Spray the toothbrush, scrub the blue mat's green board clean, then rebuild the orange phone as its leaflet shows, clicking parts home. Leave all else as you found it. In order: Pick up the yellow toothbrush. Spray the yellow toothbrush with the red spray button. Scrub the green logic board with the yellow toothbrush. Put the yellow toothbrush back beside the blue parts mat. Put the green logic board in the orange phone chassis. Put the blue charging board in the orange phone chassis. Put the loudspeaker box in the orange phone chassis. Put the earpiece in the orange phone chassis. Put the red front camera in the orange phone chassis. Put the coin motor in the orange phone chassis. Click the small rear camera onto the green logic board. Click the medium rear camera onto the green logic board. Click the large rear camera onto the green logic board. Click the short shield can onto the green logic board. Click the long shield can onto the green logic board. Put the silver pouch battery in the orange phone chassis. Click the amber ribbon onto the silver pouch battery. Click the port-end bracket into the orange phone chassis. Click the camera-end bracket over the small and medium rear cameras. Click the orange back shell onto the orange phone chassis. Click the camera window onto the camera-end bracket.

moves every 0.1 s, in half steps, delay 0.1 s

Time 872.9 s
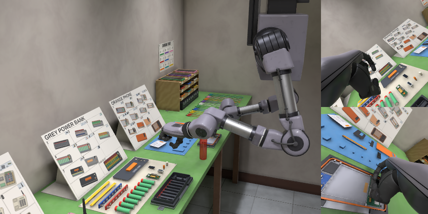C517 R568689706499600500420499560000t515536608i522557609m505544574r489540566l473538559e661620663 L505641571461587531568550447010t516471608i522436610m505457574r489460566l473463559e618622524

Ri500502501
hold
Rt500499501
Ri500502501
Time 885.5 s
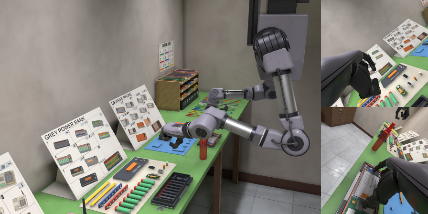C517 R565683691500600500451500413058t515497625i525596626m505544570r489541563l473538557e650617693 L505641571461587531568550447010t516471608i522436610m505457574r489460566l473463559e618622524

R488474508m500500503
R491482504r500500501l500500501
R495492502
R496498502
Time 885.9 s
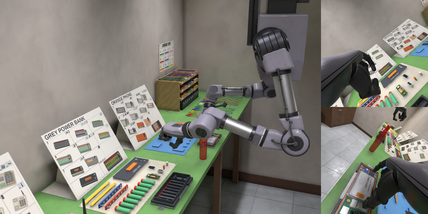C517 R563679692500600500451500413058t515497625i525596626m505544574r489540566l473538559e649616696 L505641571461586531568550447010t516471608i522436610m505457574r489460566l473463559e618622524

hold
hold
hold
R495500502500508500500t500503500i500497500
R487500506498516501500t500506500i499494500
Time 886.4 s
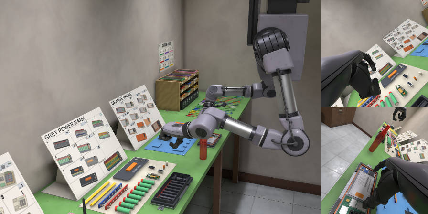C517 R563679693500600500451500413058t515497625i525596626m505544574r489540566l473538559e649616696 L505641571461587531568550447010t516471608i522436610m505457574r489460566l473463559e618622524

R480500509497528499500t500509496i499491496
R474500511497536499500t500510491i499490491
R471500513497540499500t500511487i499490487
R472500515497540499500t500510488i499491488
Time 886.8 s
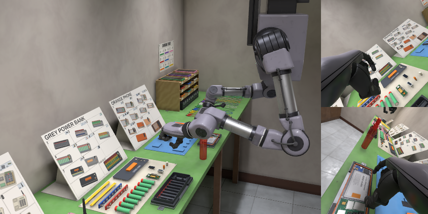C517 R559679694500600499436499424042t515507621i524585622m505544574r489540566l473538559e649616695 L505641571461586531568550447010t516471608i522436610m505457574r489460566l473463559e618622524

R472500515497542499500t500510492i499491493
R471500513497542499500t500510496i499491497
R473502512496542500500t500509499i499490499
R471502513497542499500t500510500i499490500
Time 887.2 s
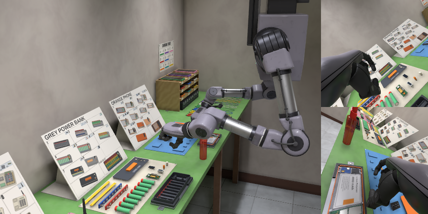C517 R553679697501600496415499447023t515520609i523573610m505544574r489540566l473538559e648618693 L505641571461587531568550447010t516471608i522436610m505457574r489460566l473463559e618622524

R471500513497542499500t500508500i499495500
R471500513497542499500i499495500
R472500515497542499500t501504500i500496500
R471500513497542499500t501495499i500495498m500500499
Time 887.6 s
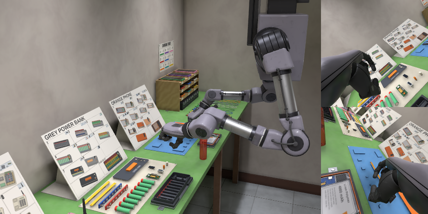C517 R547679700500600493403498475008t515531609i522563610m505544574r489540566l473538559e646621687 L505641571461587531568550447010t516471608i522436610m505457574r489460566l473463559e618622524

R471500513497542499500t500495500i500499500m500499500
R471502513497542499500t500499500m500499500
R471502513499542498500t500503500m500500501
R471500513499542498500t500505500
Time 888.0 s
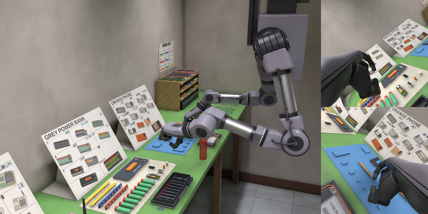C517 R540679703498599490400499506009t516528608i522560609m505543574r489540566l473538559e641624681 L505641571461587531568550447010t516471608i522436610m505457574r489460566l473463559e618622524

R471500513497542499500t500505498i499495498m500500499r500500499l500500499
R471502513497542499500t500501500i500499500m500500499r500500501l500500501
R473506512499538498500t500501499i500498499r500500501l500500501
R476510511499534498500t499500501i500502501m500500501
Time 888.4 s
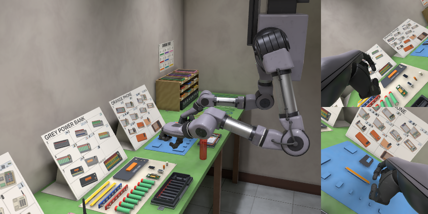C517 R534679706496599488407501537003t516533607i522558609m505543574r489540565l473538559e634626674 L505641571461586531568550447010t516471608i522436610m505457574r489460566l473463559e618622524

R485514506499522498500t500500501
R493518503500512500500t500500501i500502501
R498514501500504500500
R500508500
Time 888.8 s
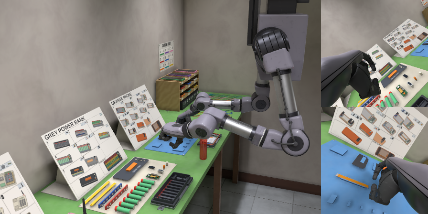C517 R530682708495599488415502553004t516533608i522560610m505543575r489540566l473538560e629627670 L505641571461586531568550447010t516471608i522436610m505457574r489460566l473463559e618622524

R500504500
hold
hold
R499518498
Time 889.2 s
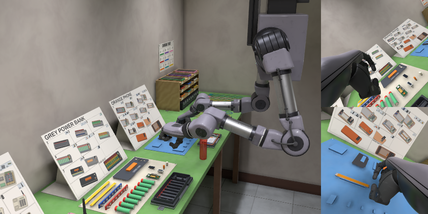C517 R530683708495599488415502553004t516533608i522560610m505543575r489540566l473538560e629627670 L505641571461587531568550447010t516471608i522436610m505457574r489460566l473463559e618622524

R499536498
R499538498
R499528498
R500518500
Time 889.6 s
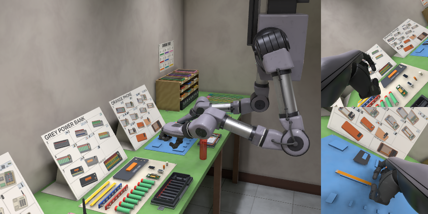C517 R530689707495599488415502553004t516533608i522560610m505543575r489540567l473538560e627627669 L505641571461587531568550447010t516471608i522436610m505457574r489460566l473463559e618622524

R500510500
hold
hold
Rt500502500i500498500
Rt500505500i500495500
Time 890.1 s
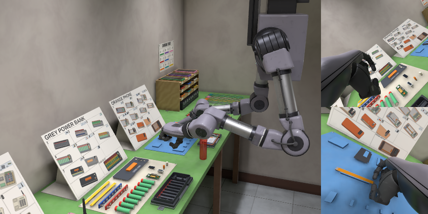C517 R530691707495599488415502553004t516533608i522560610m505543575r489540567l473538560e627627669 L505641571461587531568550447010t516471608i522436610m505457574r489460566l473463559e618622524

Rt500505500i500495500
Rt500504500i500495500
Rt500503500i500495500
Rt500499499i500499499
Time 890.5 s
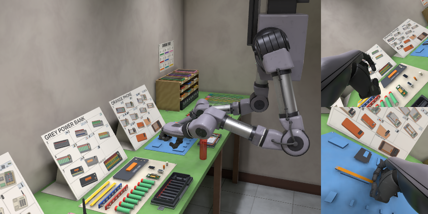C517 R530691707495599488415502553000t516538609i522555610m505543575r489540567l473538560e627627669 L505641571461587531568550447010t516471608i522436610m505457574r489460566l473463559e618622524

Rt501502498i500497497m500500499r500500499l500500499
Rt501505497i500495496m500500497r500500497l500500497
Rt501506497
Rm500500497r500500497l500500497
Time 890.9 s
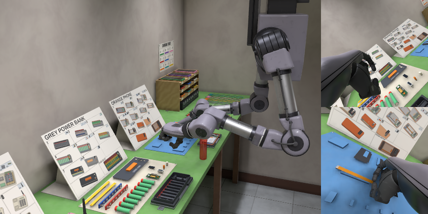C517 R530691707495599488415502553000t516537608i521554609m505543573r489540565l473538558e627627669 L505641571461587531568550447010t516471608i522436610m505457574r489460566l473463559e618622524

Rm500500497r500500497l500500498
Rm500500497r500500497l500500498
Rm500500497r500500497l500500498
R500498500
